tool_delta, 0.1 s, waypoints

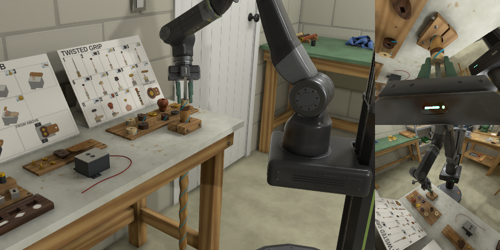R 0 489 1448, 6 91 -42, 99 0 15, 30. Base. Camera 600, 1 37 93, 100 -2 0

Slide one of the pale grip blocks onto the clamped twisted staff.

R500500500500500500513 B500500500
